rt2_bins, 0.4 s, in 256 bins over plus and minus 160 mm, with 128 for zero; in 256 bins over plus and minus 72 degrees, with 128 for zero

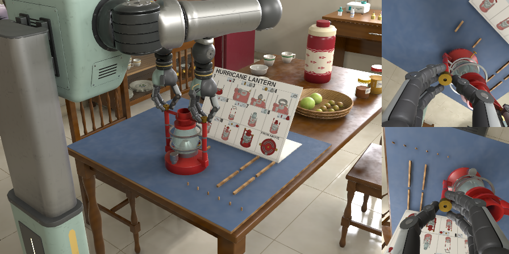R 472 -99 237, 0 0 -100, -29 96 0, 20, tips 0 -20 148, 23 8 146, 0 18 147, -23 8 146. L 468 79 236, 0 0 -100, 54 -84 0, 22, tips 0 20 145, 23 -8 147, 0 -19 147, -23 -9 147. Base. Camera -575 -951 863, 68 59 -44, 65 -76 -3

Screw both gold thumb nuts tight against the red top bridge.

0 127 128 128 128 128 40 245 128 129 127 128 128 128 128 128 127 128 128 128 127 128 127 128 128 40 241 128 129 129 128 128 128 128 128 128 128 128 128 128 128 128
